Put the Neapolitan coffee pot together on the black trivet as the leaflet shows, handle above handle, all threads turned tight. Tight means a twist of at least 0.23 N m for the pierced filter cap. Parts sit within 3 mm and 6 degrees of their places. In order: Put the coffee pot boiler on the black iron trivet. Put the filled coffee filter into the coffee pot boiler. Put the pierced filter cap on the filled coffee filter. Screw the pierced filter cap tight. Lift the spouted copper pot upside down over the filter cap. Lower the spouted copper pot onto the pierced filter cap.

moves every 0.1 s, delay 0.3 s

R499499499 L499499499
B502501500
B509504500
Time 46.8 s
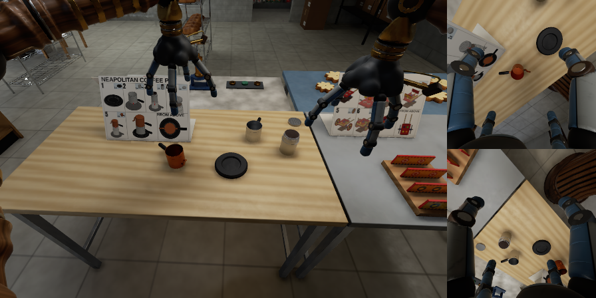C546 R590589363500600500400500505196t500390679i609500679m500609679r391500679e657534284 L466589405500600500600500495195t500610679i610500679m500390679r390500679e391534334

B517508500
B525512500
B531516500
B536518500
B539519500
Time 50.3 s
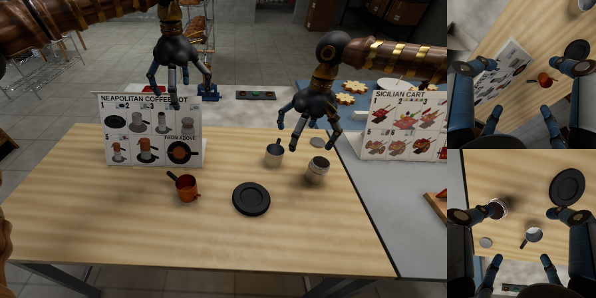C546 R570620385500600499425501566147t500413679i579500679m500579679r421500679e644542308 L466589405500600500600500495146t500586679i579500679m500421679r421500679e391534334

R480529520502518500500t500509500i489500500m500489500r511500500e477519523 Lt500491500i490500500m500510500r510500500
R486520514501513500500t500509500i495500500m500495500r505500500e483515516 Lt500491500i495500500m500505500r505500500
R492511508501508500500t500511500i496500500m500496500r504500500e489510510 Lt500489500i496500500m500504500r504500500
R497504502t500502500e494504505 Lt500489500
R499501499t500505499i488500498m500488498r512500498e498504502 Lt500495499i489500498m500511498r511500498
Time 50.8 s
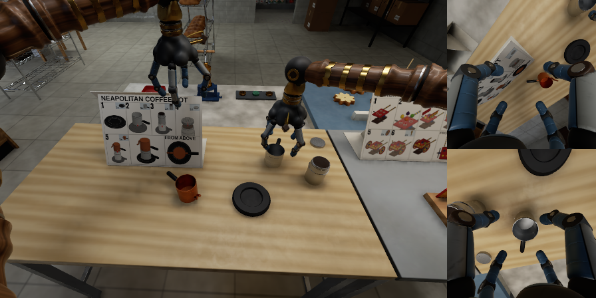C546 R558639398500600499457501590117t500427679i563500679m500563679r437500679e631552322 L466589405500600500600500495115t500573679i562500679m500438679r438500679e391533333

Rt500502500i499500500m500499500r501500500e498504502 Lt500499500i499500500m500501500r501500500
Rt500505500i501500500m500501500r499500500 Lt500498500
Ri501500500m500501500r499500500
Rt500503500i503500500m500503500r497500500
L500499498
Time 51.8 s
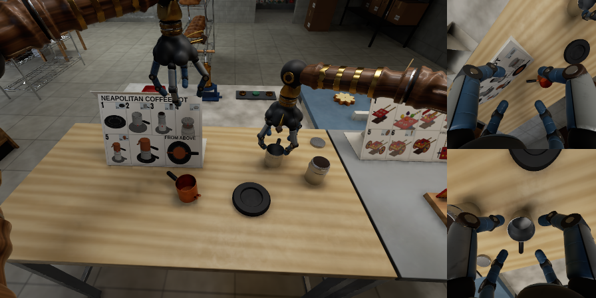C546 R557641399500600500461500592102t500439679i560500679m500560679r440500679e628554325 L466589404500600500600500495100t500560679i559500679m500441679r441500679e391533333

R500509499t500505500i495500500m500495500r505500500
R500517499t500505500
R500522499t500505500i495500500m500495500r505500500
R499522499t500506500i495500500m500495500r505500500e497514504
R499520499t500506500i495500500m500495500r505500500e497511503
R500513498t500506500i495500500m500495500r505500500e498509502
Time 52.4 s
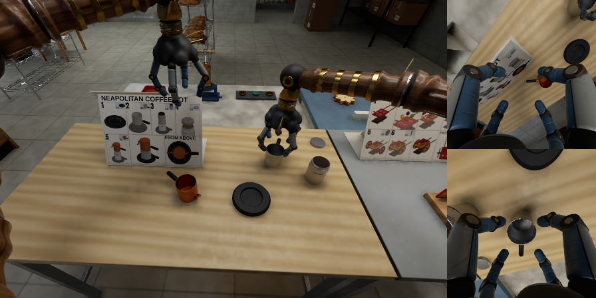C546 R557647399500600500461501592094t500443679i556500679m500556679r444500679e628558325 L466589405500600500600500495100t500560679i559500679m500441679r441500679e391533333

R500506498t500506500i495500500m500495500r505500500e498507502
R500501499t500506500i495500500m500495500r505500500e497502502
Rt500506500i495500500m500495500r505500500
Rt500506500i495500500m500495500r505500500
Rt500501500i495500500m500499500r505500500
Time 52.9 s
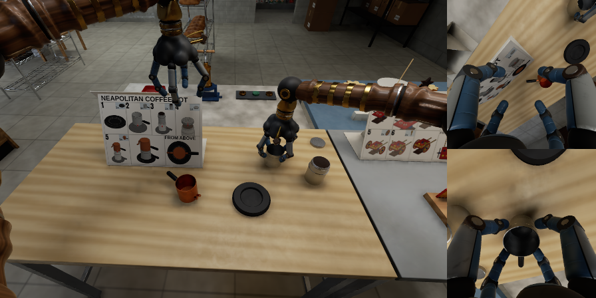C546 R557655399500600500461500592079t500452679i550500679m500550679r450500679e628561326 L466589404500600500600500495100t500560679i559500679m500441679r441500679e391533333

Rt500502499i499500499m500498499r501500499
Rt500507497i492500497m500491497r508500497
Rt500512496i486500495m500484495r514500495
Rt500514495i482500494m500480493r518500494
R500498499
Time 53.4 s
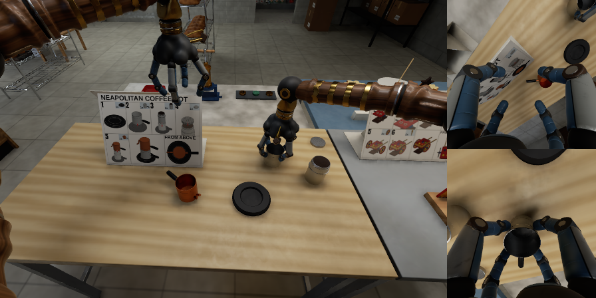C546 R557654399500600500461500592073t500455679i546500679m500548679r454500679e628560326 L466588405500600500600500495100t500560679i559500679m500441679r441500679e391533333

R500494498500501500500
R499488497501502500500
R495482492501505500500
R491478485500510500500
R485477475500518500500e501484497
R481479467500524500500e500481497
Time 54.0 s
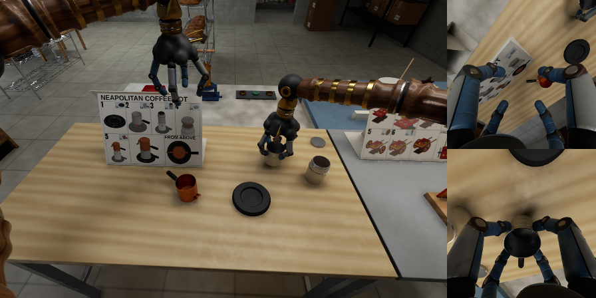C546 R556650398500600501464500593070t500457679i545500678m500546679r456500678e629558325 L466588404500600500600500495100t500560679i559500679m500441679r441500679e391533333

R478482462499527501500e500484497
R476486460499529501500e499487498 L499500499
R476490459500529500500e496488500
R475495459499529500500e495488501
R475501458499530501500
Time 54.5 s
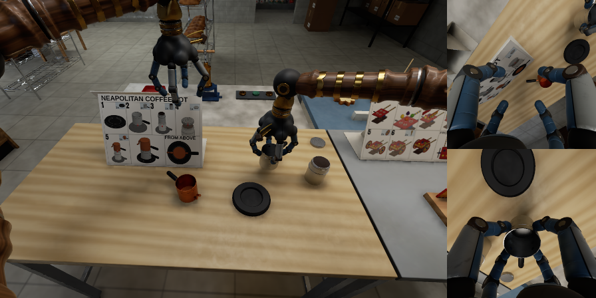C546 R547641383500600501503499600070t500457679i545500678m500546678r456500678e630550323 L466589405500600500600500495100t500560679i559500679m500441679r441500679e391533333

R475504458499529501500
R478507462499526500500
R482507469499522500500e490498507
R487505478500516501500
R492503486500509501500
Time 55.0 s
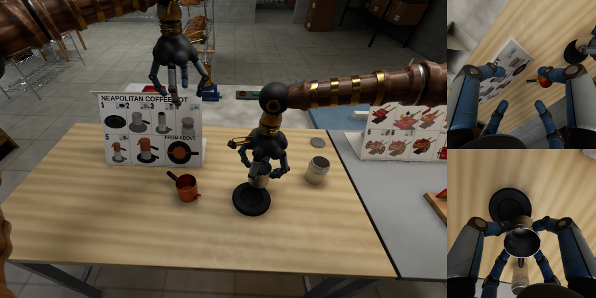C546 R533641360500600501556499583070t500457679i545500678m500546678r456500678e628543323 L466589405500600500600500495100t500560679i559500679m500441679r441500679e391533334

R497502492499504500500
R500500497499501500500
hold
hold
R500501498
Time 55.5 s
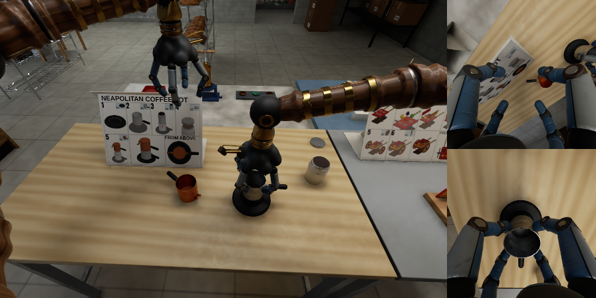C546 R528643352500600500572500569070t500457679i545500678m500546678r456500678e624542325 L466589405500600500600500495100t500560679i559500679m500441679r441500679e391534334

R499504498
R499508497
R499511497
R499511497
R500510498
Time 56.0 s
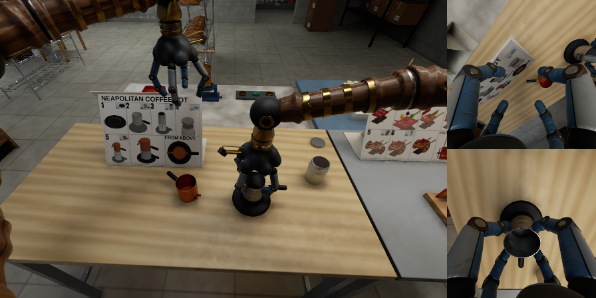C546 R528645352500600500572500569070t500457679i545500678m500546678r456500678e624543325 L466589405500600500600500495100t500560679i559500679m500441679r441500679e391533334

R500508499e497504503
R500507499
R500504499
R501502499
R501501499
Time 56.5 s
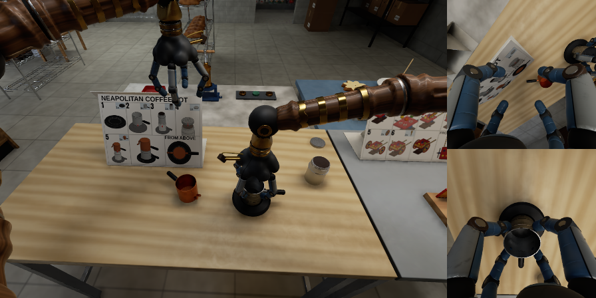C546 R528651351500600500572500569070t500457679i545500678m500546678r456500678e624546326 L466589405500600500600500495100t500560679i559500679m500441679r441500679e391533334

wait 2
Rt500507498i491500498m500490498r509500498
Rt500499500i499500500m500499500r501500500
Ri501500500m500501500r499500500
Rt500498500i501500500m500502500r498500500
Rt500498500i502500500m500502500r498500500
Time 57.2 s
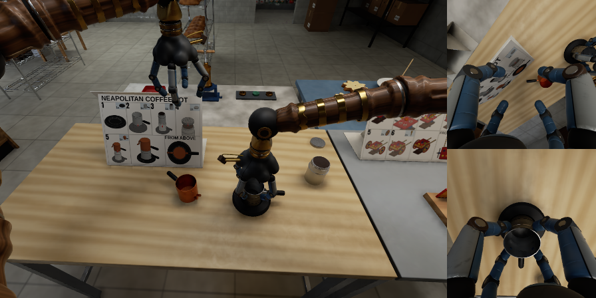C546 R528652351500600500572500569072t500456679i546500679m500547679r455500679e624547327 L466589405500600500600500495100t500560679i559500679m500441679r441500679e391533334

Rt500498500i502500500m500503500r497500500
R500499499t500494500i506500500m500505500r495500500
Ri505500500m500503500r496500500
Ri503500500m500501500
hold
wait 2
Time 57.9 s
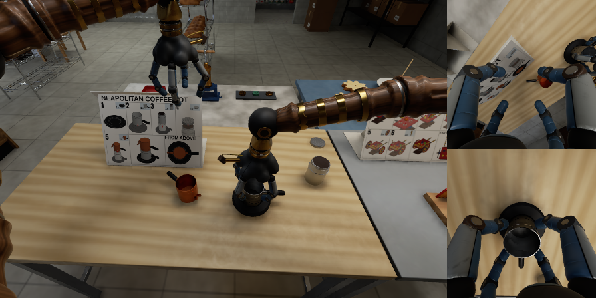C546 R528652351500600500572500569084t500449679i552500679m500552679r449500679e624547327 L466589405500600500600500495100t500560679i559500679m500441679r441500679e391533334

R500493499t500495500i505500500m500505500r494500500
R501486499t500493500i506500500m500507500r493500500
R505477501m500506500
R511471503e509484489
R522471507e516483483
R533474511e522488479
R543481515e527495476
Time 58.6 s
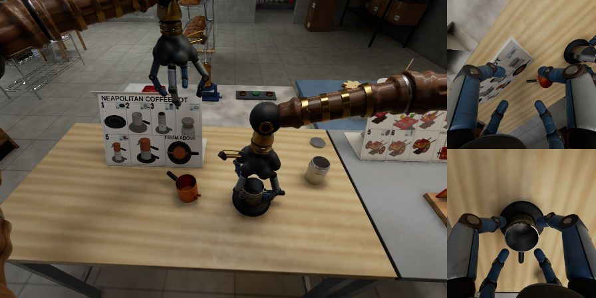C546 R530645352500600500572500569097t500442679i557500679m500558679r442500679e626542323 L466589405500600500600500495100t500560679i559500679m500441679r441500679e391534333

R549487517e528498474
R551491518e527500474
R551492519e524502476
R551493518e521503478
R551495518e518504480
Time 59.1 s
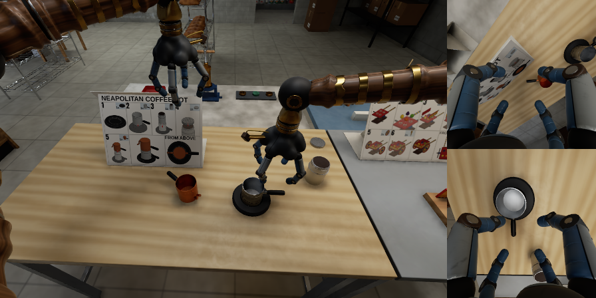C546 R548634359499600500572500569097t500441679i558500679m500558679r442500679e638537312 L466589405500600500600500495100t500560679i559500679m500441679r441500679e391534334

R551499518e516506482
R549503518e513509486
R544506516e510510490
R538508513e508510493
R526506509
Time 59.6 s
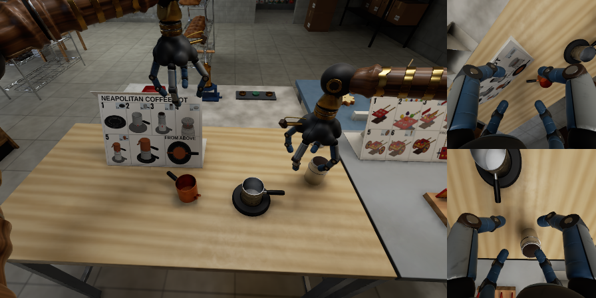C546 R576632370499600500572501569097t500441679i558500679m500558679r442500679e650539298 L466589405500600500600500495100t500560679i559500679m500441679r441500679e391534334

R515503505
R506501502
hold
hold
hold
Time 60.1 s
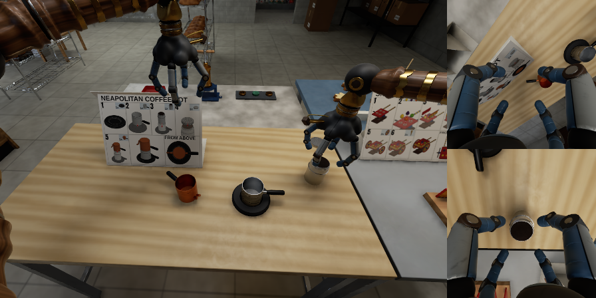C546 R594635376499600499572501569097t500441679i558500679m500558679r442500679e655543293 L466589405500600500600500495100t500560679i559500679m500441679r441500679e390533334

hold
hold
R499503498t500506500i495500500m500495500r505500500
R499508498
R498516498t500506500i495500500m500495500r505500500
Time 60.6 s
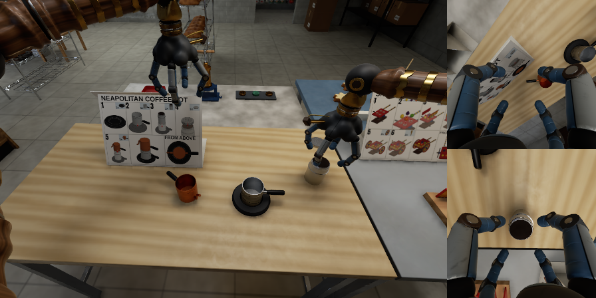C546 R595635377500600500572500569097t500441679i558500679m500558679r442500679e655543293 L466589405500600500600500495100t500560679i559500679m500441679r441500679e391533334

R498522498501500500500t500506500i495500500m500495500r505500500
R499523499t500506500i495500500m500495500r505500500e499511506
R499519499t500506500i495500500m500495500r505500500e498511507
R499512499t500506500i495500500m500495500r505500500e498509506
R499507498t500506500i495500500m500495500r505500500
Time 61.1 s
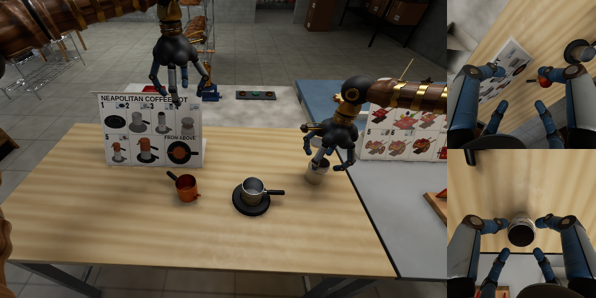C546 R595645376500600500572500569081t500451679i551500679m500551679r449500679e655548294 L466589405500600500600500495100t500560679i559500679m500441679r441500679e390533334

Rt500506500i495500500m500495500r505500500
R499499499t500506500i495500500m500495500r505500500
Rt500501500i495500500m500499500r505500500
Ri499500500r505500500
Rt500505498i495500498m500494498r504500498
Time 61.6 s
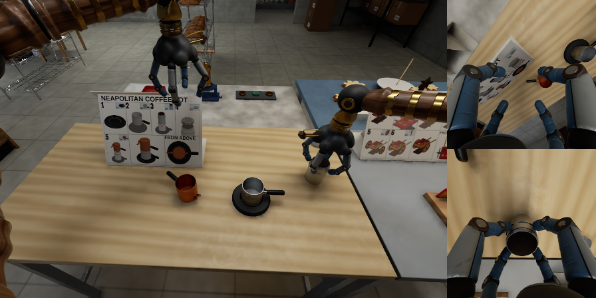C546 R595649376500600501572500569068t500458679i545500679m500545679r455500679e655550295 L466589405500600500600500495100t500560679i559500679m500441679r441500679e391533334

Rt500511496i489500496m500487496r510500496
Rt500515494i482500493m500480493r517500493
Ri481500493m500480493
R499498499
R498493499
R497487498i483499494
R490479495r517500494
R481473492
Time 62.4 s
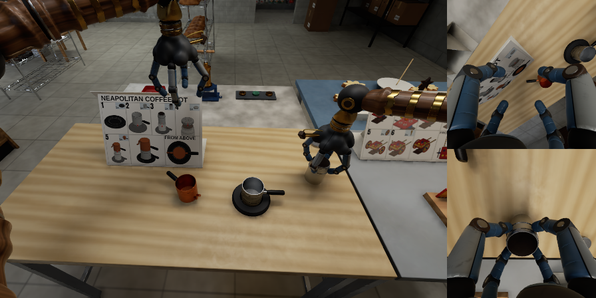C546 R595649376500600501572500569064t500461679i542501678m500544679r458500678e655550295 L466589405500600500600500495100t500560679i559500679m500441679r441500679e391533334

R469470488e489482509
R461470485e486480512
R456471484e483481515
R454472483
R454473482
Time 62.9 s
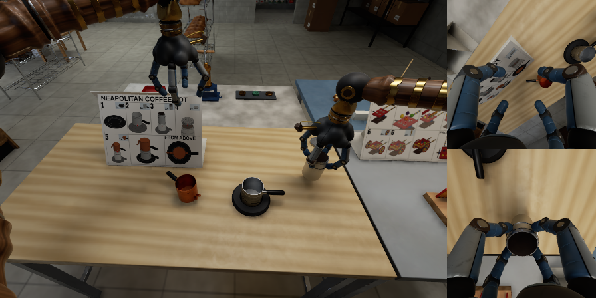C546 R586637373500600501572499569064t500461679i542500678m500544679r458500678e653543295 L466589405500600500600500495100t500560679i559500679m500441679r441500679e390533334

R453474482e483497520
R453476482e483505523
R453480482
R452488482
R451496482
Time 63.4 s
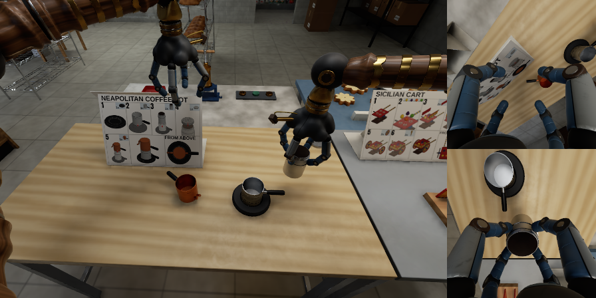C546 R562622364500600501572499569064t500461679i542500678m500544679r458500678e645534303 L466589405500600500600500495100t500560679i559500679m500441679r441500679e391533334

R455503482e471498525
R462507484
R473506489
R484504493
R494501496
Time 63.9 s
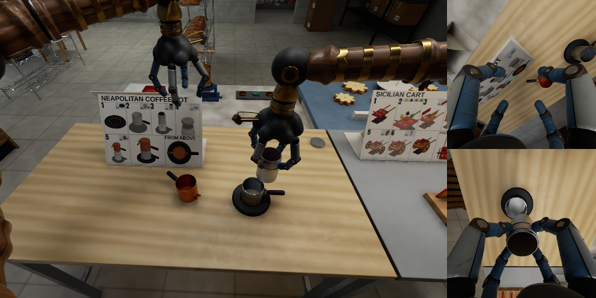C546 R536618355501600501572499569064t500461679i542500678m500544679r458500678e632532315 L466589405500600500600500495100t500560679i559500679m500441679r441500679e391533334

R499500498
hold
hold
R500502499
R500505498
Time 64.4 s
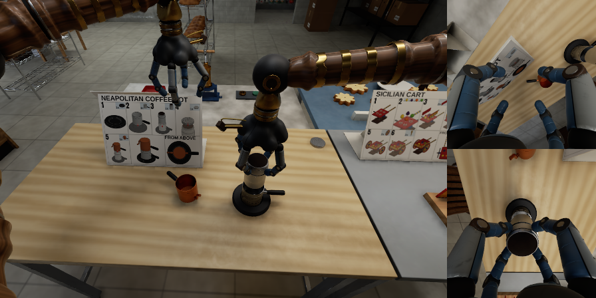C546 R528620352500600501572499569064t500461679i542500678m500544679r458500678e626533320 L466589405500600500600500495100t500560679i559500679m500441679r441500679e391533334

R500509497499500500500
R500512498
R500513498
R501514498t500513496m501480493e497506504
R501518499
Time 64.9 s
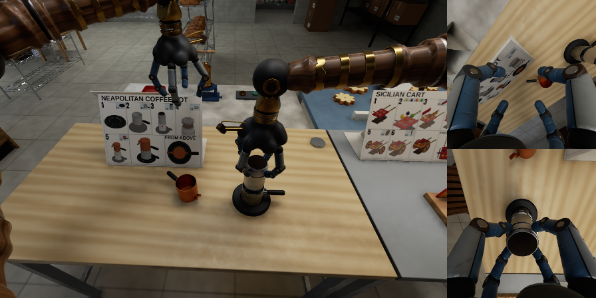C546 R528623351500600500572500569064t500461679i542500678m500544679r458500678e626534321 L466589405500600500600500495100t500560679i559500679m500441679r441500679e391533334

R500521499
R500524498
R501525499
R501522499
R501518499e498509504
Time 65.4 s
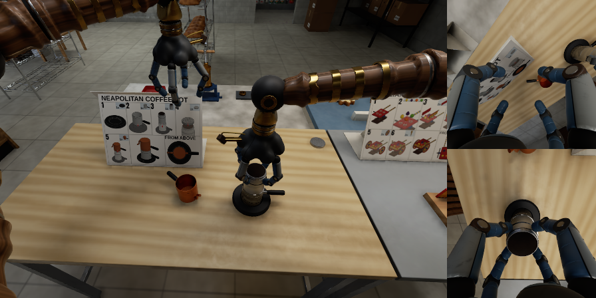C546 R528634351500600500572500569064t500460679i542500679m500544679r458500678e626541324 L466589405500600500600500495100t500560679i559500679m500441679r441500679e391533334

R500511499e498505503
R500505499
hold
hold
hold
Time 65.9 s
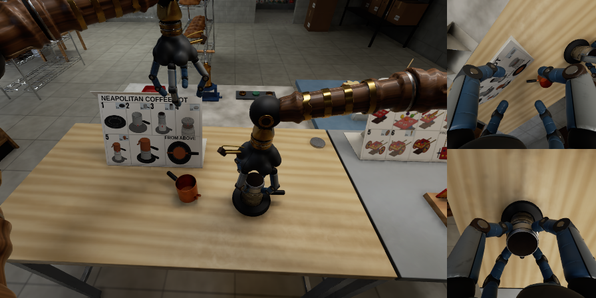C546 R528644351500600499572500569064t500460679i542500679m500544679r458500678e625545325 L466589405500600500600500495100t500560679i559500679m500441679r441500679e391533333

Rt500507498i491500497m500490497r508500497
Rt500501500i499500500m500499500r501500500
R501499499t500499500i501500500m500501500r499500500
Rt500498500i502500500m500502500r499500500
Rt500498500i502500500m500502500r498500500
Rt500498500i502500500m500502500r497500500
Rt500492499i506500500m500506500r493500500
Rt500493499i505500500m500504500r495500500
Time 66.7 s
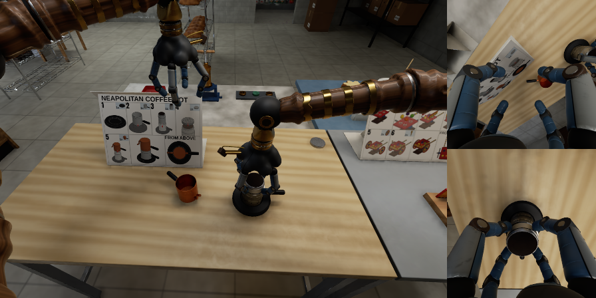C546 R528644351500600500572500569070t500457680i545500679m500547679r456500679e625545325 L466589405500600500600500495100t500560679i559500679m500441679r441500679e391533334

Ri503500500m500501500r497500500
Rt500499500
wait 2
R500494499t500494500i505500500m500506500r494500500
R500487499t500491500i508500500m500508500r492500500
R503478501500498500500
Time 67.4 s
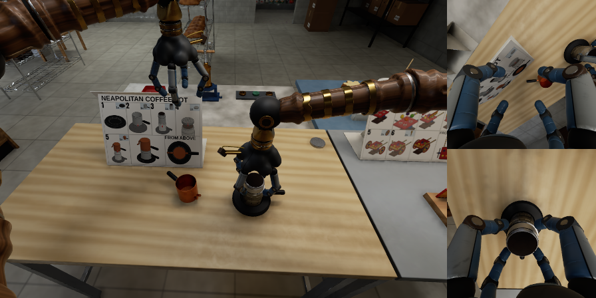C546 R528644351500600500572500569079t500451679i550500679m500549679r451500679e625545325 L466589405500600500600500495100t500560679i559500679m500441679r441500679e391533334

R507472505500494499500t500496500
R514471512500488500500e509489490
R522474519500481500500
R531482525500475500500
R536491530500471500500
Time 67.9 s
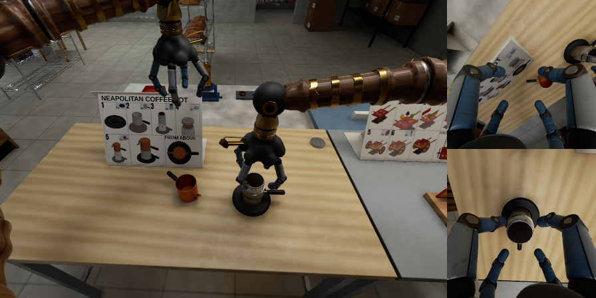C546 R530634353500600500567500574096t500442679i557500679m500557679r443500679e627541323 L466589405500600500600500495100t500560679i559500679m500441679r441500679e391533334

R538500532500469500500e514513492
R537505532501469499500
R537509532501469499500
R536512531500469499500
R537514531501469499500e506519499
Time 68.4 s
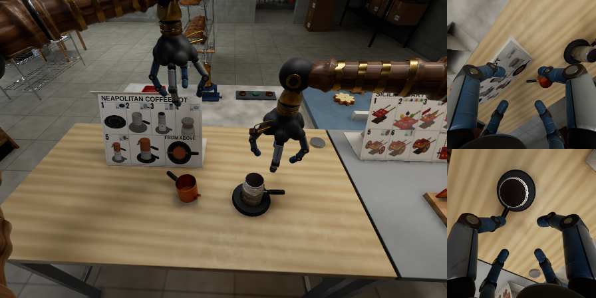C546 R548628369500600500522501598096t500442679i557500679m500557679r443500679e636543316 L466589405500600500600500495100t500560679i559500679m500441679r441500679e391534334

R536515532501469500500e504517500
R536514532501469499500e502515501
R536514532501469499500e500517503
R536514531501469499500e498518505
R536514531501469499500e497516505
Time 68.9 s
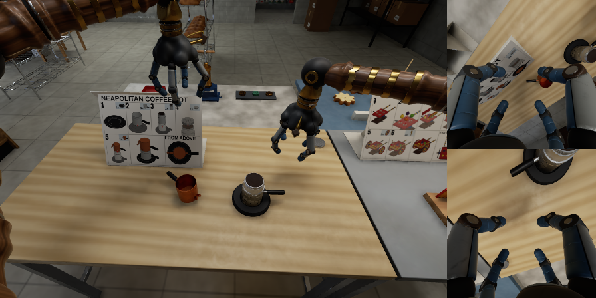C546 R569635387499600499462501593096t500442679i557500679m500557679r443500679e642553313 L466589405500600500600500495100t500560679i559500679m500441679r441500679e391533334

R536514532501469499500e494514507
R536514532501469499500e491514510
R536514531501469499500e489516512
R536513532502469499500e488516512
R535513531502470499500e484515516
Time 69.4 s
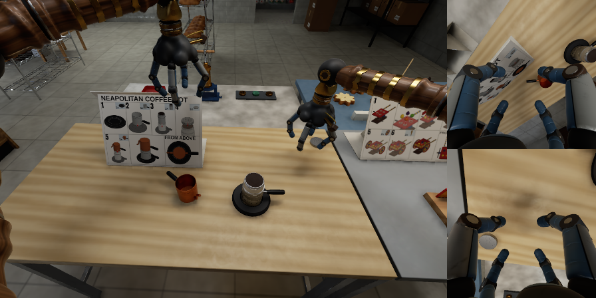C546 R589643405500600499416500555096t500442679i557500679m500557679r443500679e641561314 L466589405500600500600500495100t500560679i559500679m500441679r441500679e390533333

R533513530502471499500e481514518
R530512528501473499500e477514519
R527509525501476499500e476511518
R519506518502482499500
R511504510502489499500
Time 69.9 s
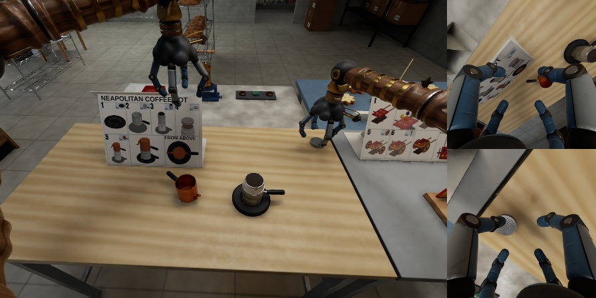C546 R611652424499600499400499495096t500442679i557500679m500557679r443500679e633570322 L466589405500600500600500495100t500560679i559500679m500441679r441500679e390533333

R504501504
R500499501
R498499500501500499500
hold
R499498499
